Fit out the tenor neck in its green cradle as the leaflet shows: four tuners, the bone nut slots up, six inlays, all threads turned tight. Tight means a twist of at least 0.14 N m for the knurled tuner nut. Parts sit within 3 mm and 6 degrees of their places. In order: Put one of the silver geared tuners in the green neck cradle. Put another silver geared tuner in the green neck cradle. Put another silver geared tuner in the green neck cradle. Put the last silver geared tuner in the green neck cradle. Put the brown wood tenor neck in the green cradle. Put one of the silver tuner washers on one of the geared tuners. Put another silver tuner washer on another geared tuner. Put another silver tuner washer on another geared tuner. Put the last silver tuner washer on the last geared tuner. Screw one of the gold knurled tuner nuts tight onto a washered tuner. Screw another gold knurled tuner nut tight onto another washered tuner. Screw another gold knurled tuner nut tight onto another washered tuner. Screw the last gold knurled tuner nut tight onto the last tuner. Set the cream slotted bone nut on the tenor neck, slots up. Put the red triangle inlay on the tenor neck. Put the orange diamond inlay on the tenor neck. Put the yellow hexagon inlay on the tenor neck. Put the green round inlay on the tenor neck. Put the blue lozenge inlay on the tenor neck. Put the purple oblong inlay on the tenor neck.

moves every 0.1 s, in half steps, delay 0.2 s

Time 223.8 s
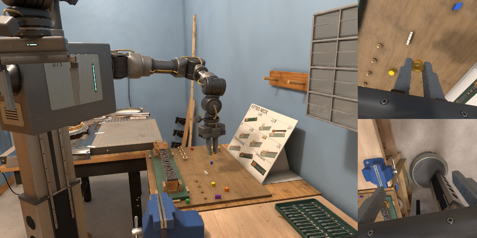C513 R431521376500600500404500472110e373440352 L528605520501600500588500547018e515514573

L433496571500442502500
L435496567500442500500
L439498563500442500500
L452500550500446502500
L471502531500458502500
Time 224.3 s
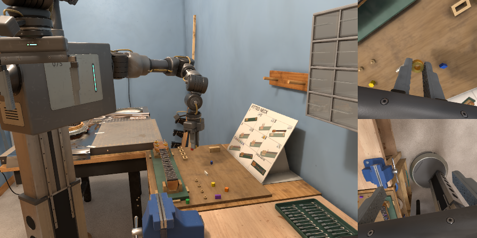C513 R431521377500600500404500472110e373439351 L510603539501600500553500585018e503513593

L487502515500472502500
hold
hold
hold
hold
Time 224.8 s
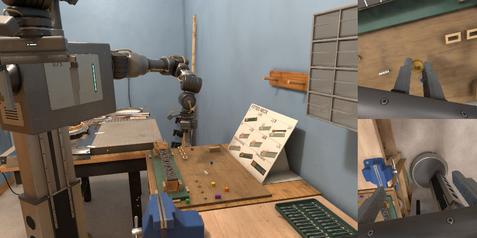C513 R431521376500600500404500472110e373439351 L505604545500600500527500596018e496512600

B500500505
B500500517
B500500534
R504500502 L500500502 B500500550
L498502506 B500500561
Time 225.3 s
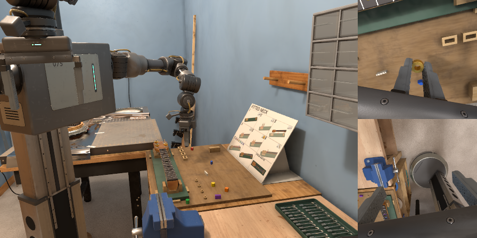C513 R434521378500600500405500469110e376439351 L503604548500600500525500597018e494512602

B500500568
R500498504 B500500569
B500500567
B500500559
B500500549
